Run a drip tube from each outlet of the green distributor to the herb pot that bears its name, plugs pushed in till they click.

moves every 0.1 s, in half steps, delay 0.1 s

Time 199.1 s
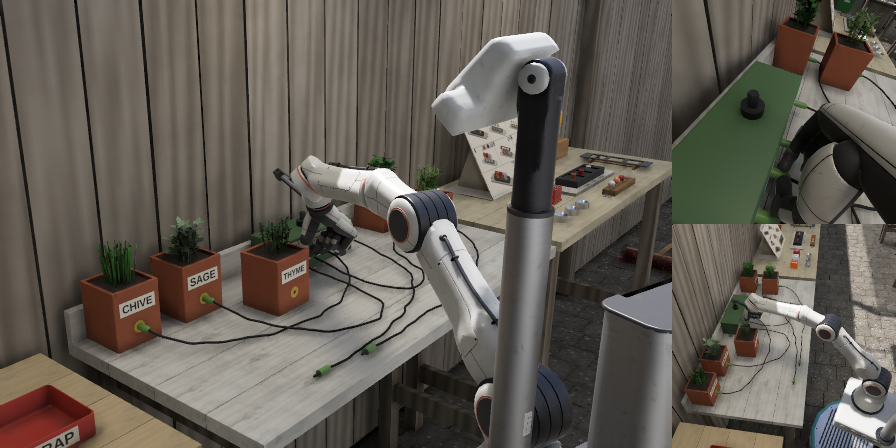C519 R489674683468594515566511574000t521548655i526573658m510564590r486561580l469560572e541606555

R501496497500494500500
R501496497
R501496497
hold
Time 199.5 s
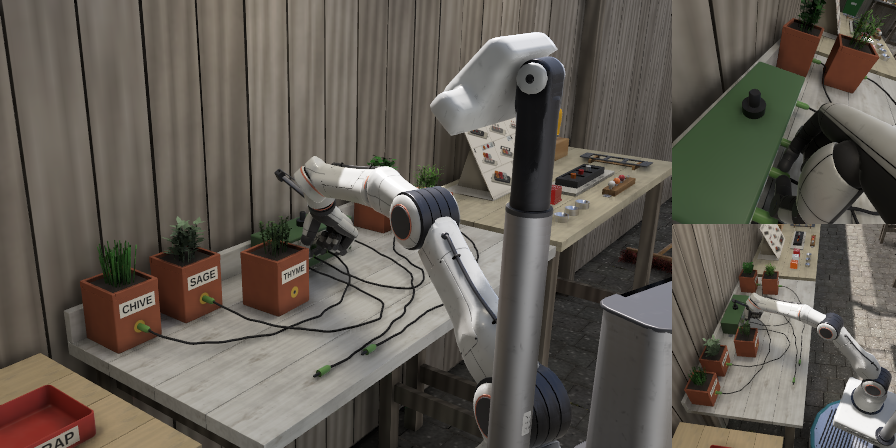C519 R489674683467593514563510577000t522547655i526573658m510564590r486561580l469560572e542604554

hold
R497496499t503515493i504485490
Rt499500500i500499500
Rt500499500i500501500
R501496497t500498500i500502501
R502498496t501498499i500502500
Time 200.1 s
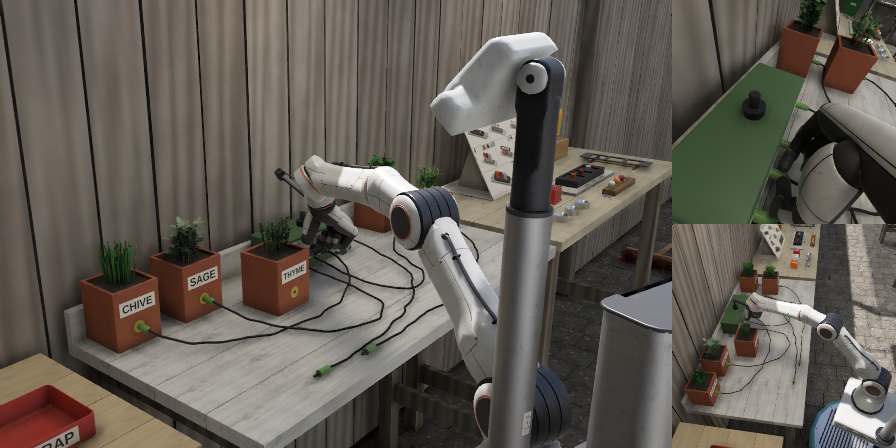C519 R489673683467593514563510577002t521546655i526574659m510564590r486561580l469560572e542604554

R504498495t500497500i499502500
R504496495t501494500i498512499m500498504r500499502l501497503
R505492497t501490500i498521497m500499505r500495505l500498504
R509478495t500487504i497525497m499499510r500497509l501497508
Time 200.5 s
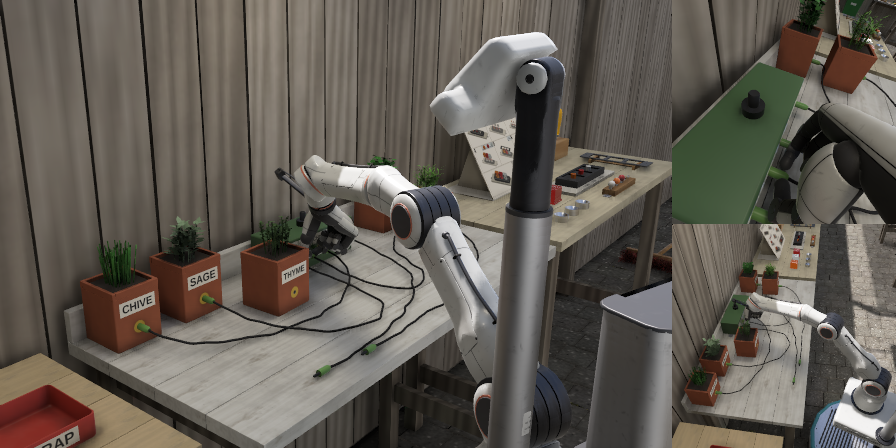C519 R489673683467593514563510577010t522541655i526581657m510563592r486560582l469558574e542604554

R513466490t500492501i497522498m499500509r500499506l501500505
R522456471500494500500t501498499i499508500m499500508r500500504l501500503
R529452448500486500500t501502497i500497501m500500505r500500503l500500502
R536462427501480502500t501504499i501494502r500500503l500500502
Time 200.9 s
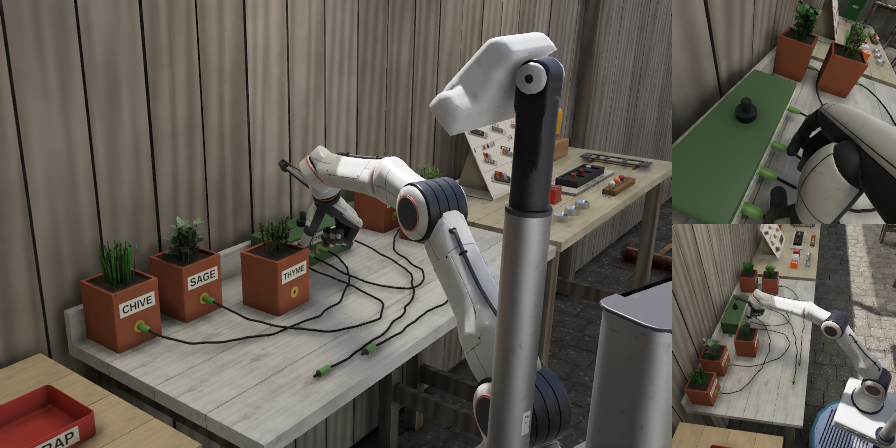C519 R493665678467593514561510579030t523532655i523604655m508562603r486557589l469557580e544599550

R535480414500476504500i500495501r500500503l500500502
R533492403500470504500i500498500r500500503l501500502
R530492398501466502500
R528494399501466502500l501499501
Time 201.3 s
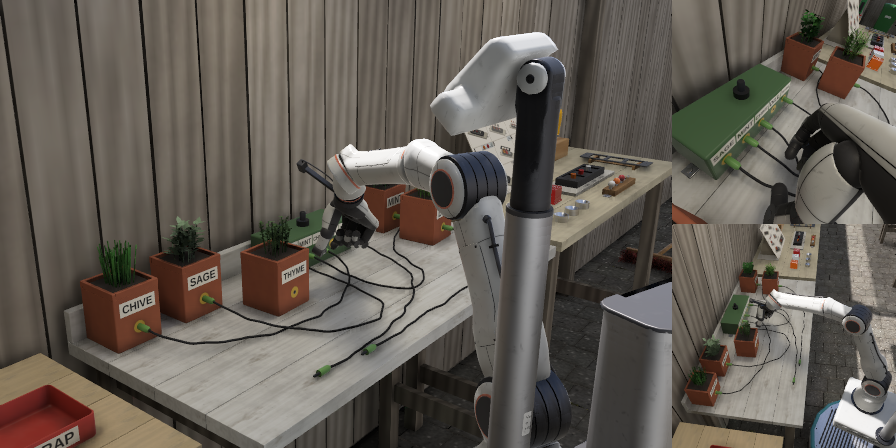C519 R499661659463592508544510589023t524535655i524598656m509562605r486557593l469556583e556583532

R527496397499464503500l500499501
R524498400500464504500
R520500402500462504500
R519502403499462503500
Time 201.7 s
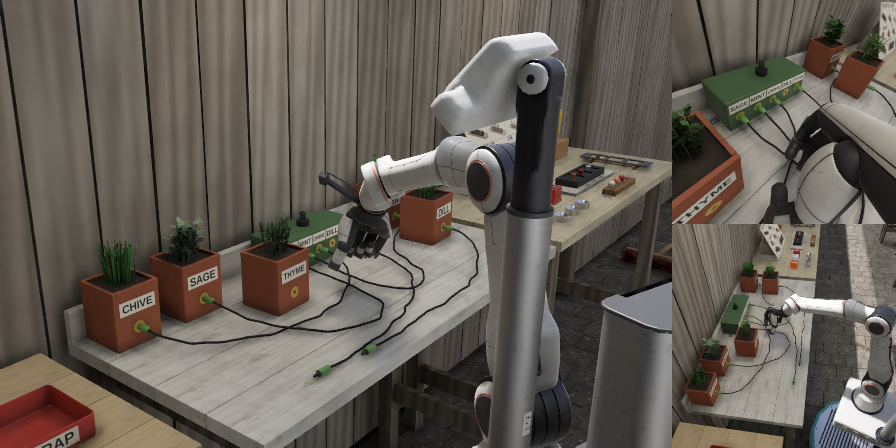C519 R504661637460592500518508598023t524536655i524598656m509562605r486557594l469555584e566575513

R515502405499464503500l501500500
R512504407500462504500
R509506406499460505500
R507508410498462504500m500500501
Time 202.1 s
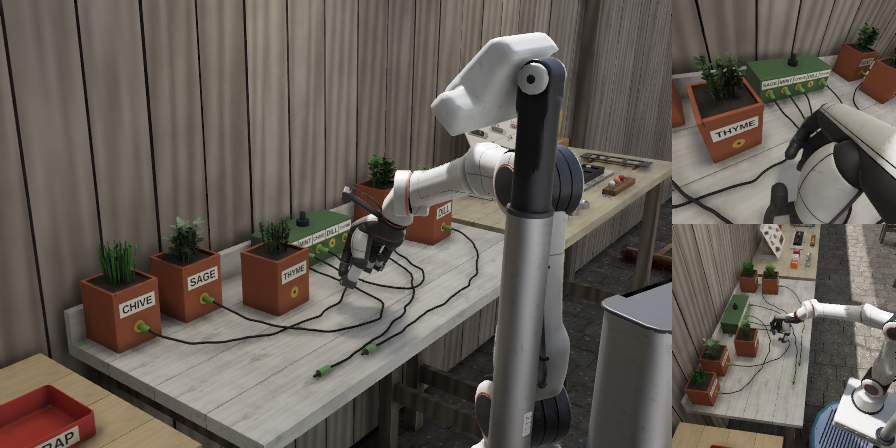C519 R508662616459591491491506599023t524536655i524598656m509562605r486557594l470556584e573572497

R505508411499462503500
R503510412500462504500
R499512417499462505500
R497514418499462505500
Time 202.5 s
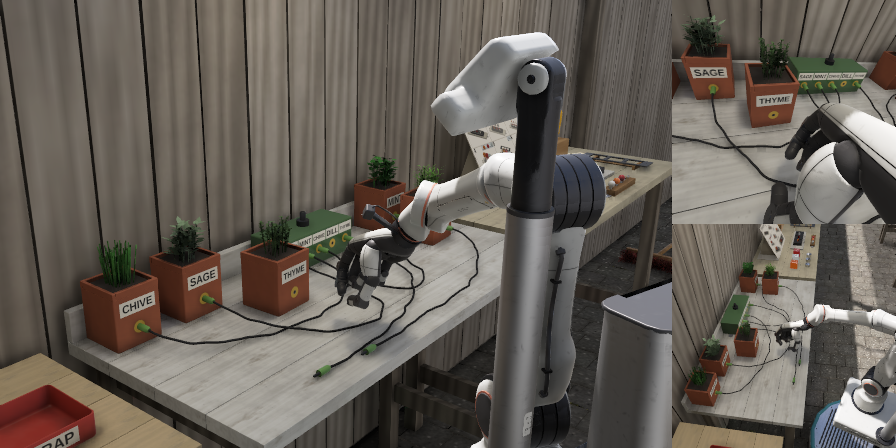C519 R509664596461590481464504593023t524536655i524598656m509562606r486557594l470556584e577573486

R493516418500460504500
R490518422499460503500
R487520424498462504500
R484522426499462505500
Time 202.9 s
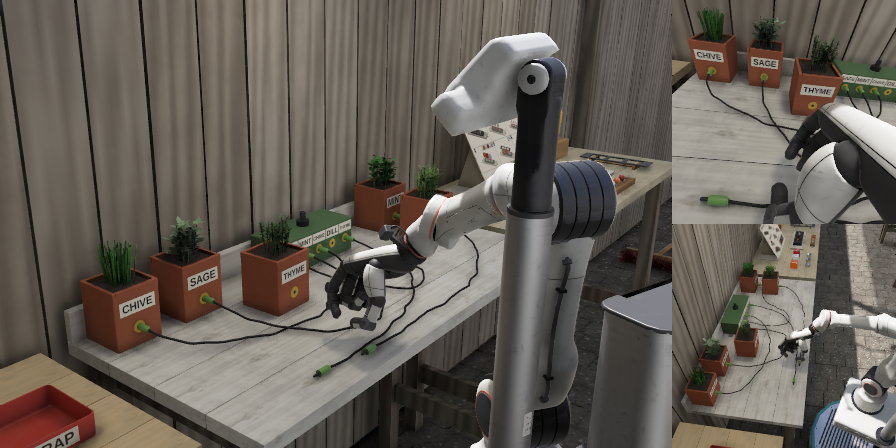C519 R507668578466590472440502580023t524536655i524598656m509562606r486557594l470556584e578573480

R481524430500462504500
R485516455499474503500
hold
hold
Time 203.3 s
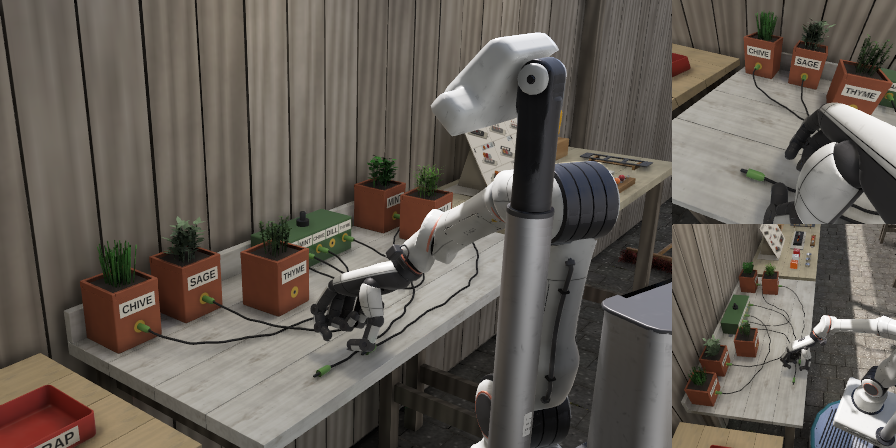C519 R504673565471590467424500565023t524536655i524598656m509562606r486557594l470556584e579574479

hold
R500498500
hold
hold
R498500501
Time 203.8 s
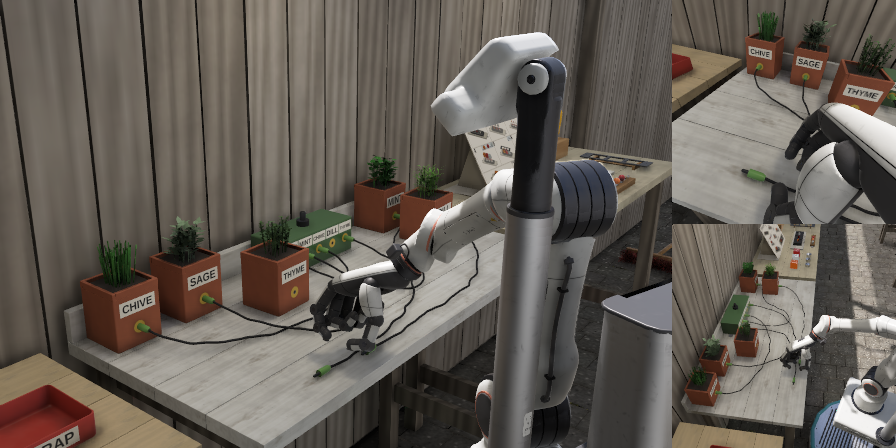C519 R504673566471589466424500565023t524536655i524598656m509562606r486557594l470556584e579573480

hold
hold
hold
R489516481501500502500t500505500i500496500
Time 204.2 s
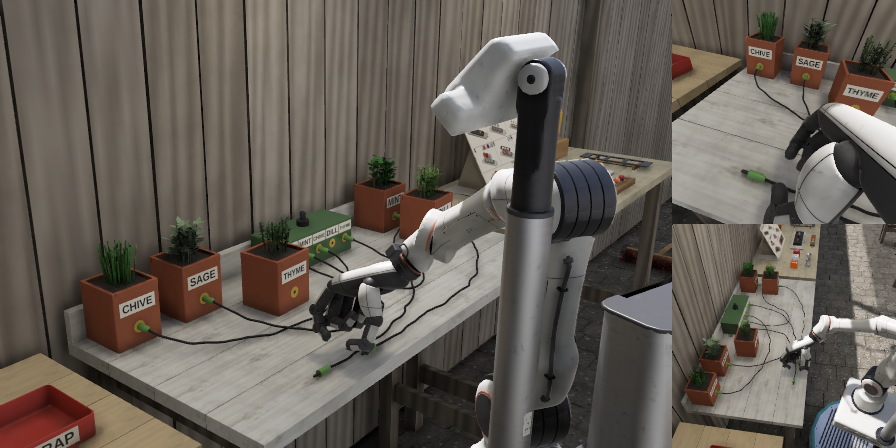C519 R504673566471589466424500565023t524536655i524598656m509562606r486557594l470556584e579573481

R476532463502500503500i501495500
R475540462503500505500i501495500
R481536472t500502500i500496500
R491530485
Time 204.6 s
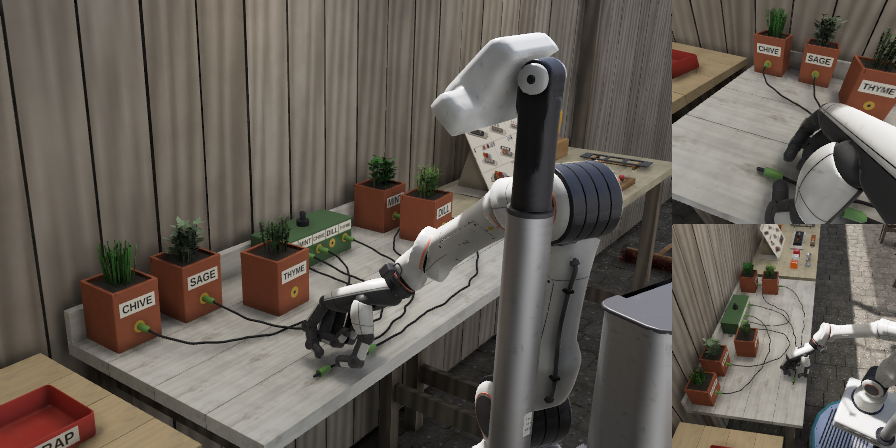C519 R499680559469589467424498565016t524540655i525593656m509562606r486557594l470556584e580574480

R496524493501500502500t500497500i500499500
R500512500t501504498i501494498m500500498r500500498l500500499
Rt501511496i502487495m500499495r500500496l500500496
Rt501516495i503484493r500500496l501501496
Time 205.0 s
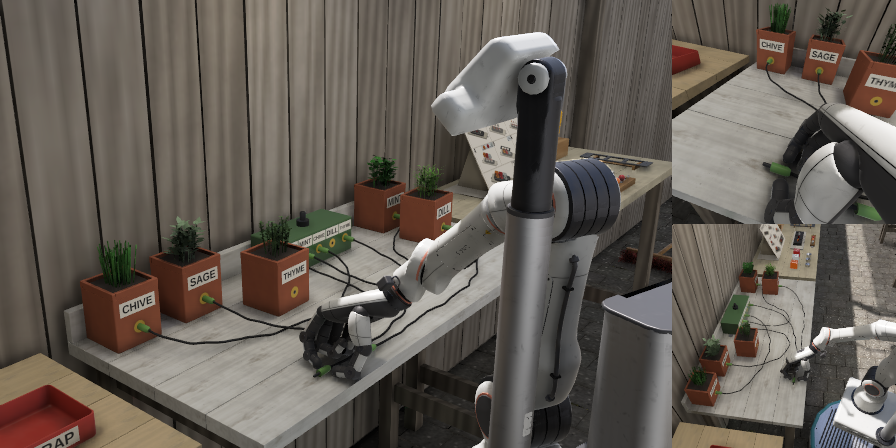C519 R498683558469589467424497565012t525542653i525588655m509562604r486557593l470556584e580573481

Rt499497502i499506502m500500503r500500502l500500502
Rt499491504m500500503r500500503l500500503
Rt499489504i498512504m500500503r500500503
Rt499499502i500497501m500501501l500500501
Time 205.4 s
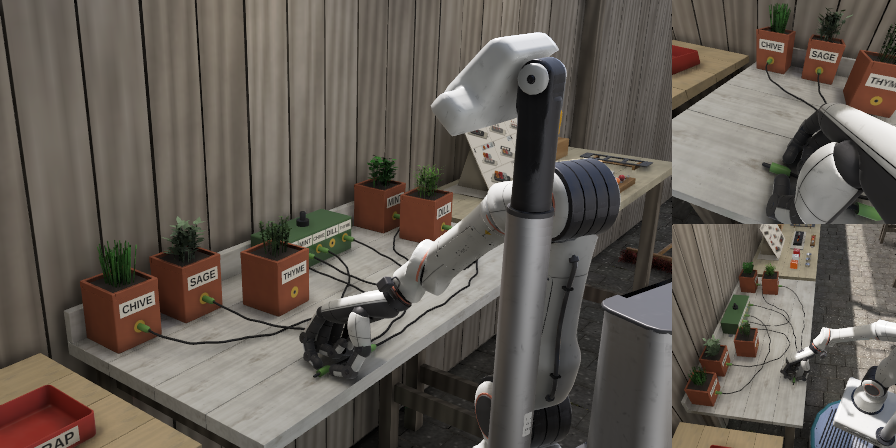C519 R498683558468589467424497565009t525545653i525590656m509561604r486557593l470556584e580573481

Rt499506501i500496500
Ri500495500
Ri501495500
hold
